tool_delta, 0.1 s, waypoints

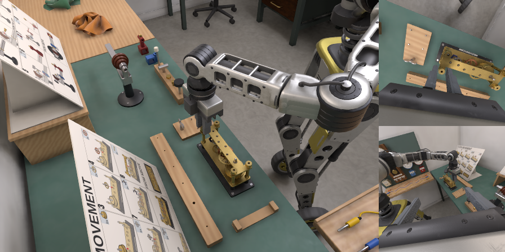R 61 341 943, 9 35 -93, -99 -1 -10, 110. L 2 590 545, 0 100 0, 53 0 -84, 21. Base. Camera 1536, -4 73 68, 100 6 0

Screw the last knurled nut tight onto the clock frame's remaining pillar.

R500500500 L500500500500500448500 B501500500
